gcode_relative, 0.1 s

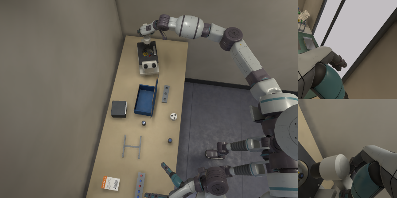R 771 -880 299, 8 -54 -84, 99 14 0, 29, tips 23 32 153, 34 81 155, 10 81 154. L 690 179 578, 78 -42 -47, -47 -88 1, 119, tips 21 14 152, 30 -130 154, 6 -130 154. Base. Camera 709 177 1518, 2 -38 -92, -100 -2 -2

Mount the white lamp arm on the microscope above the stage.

T1 G91 G1 X0.1 Y-0.1 Z-1.6 A0.0 B0.0 C0.0 S14.9
